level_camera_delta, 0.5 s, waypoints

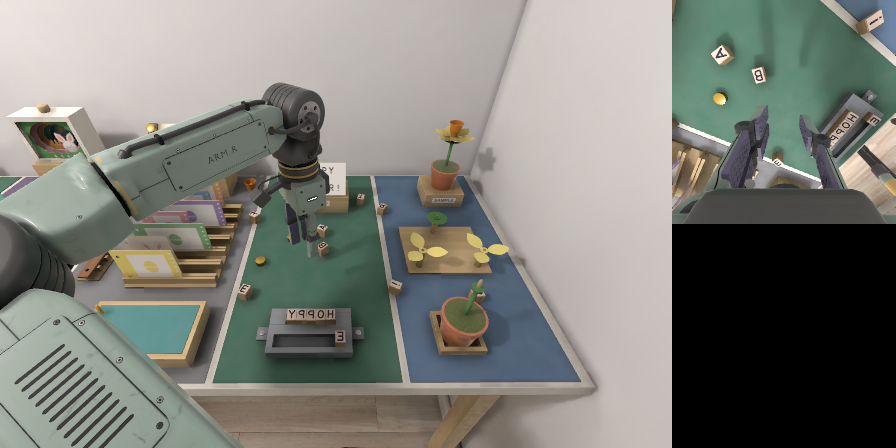R -56 418 430, 2 100 -4, 51 -5 -86, 40. Base. Camera 512, 0 66 75, 100 0 0

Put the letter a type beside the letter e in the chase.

R522523611504442503500 B500500500
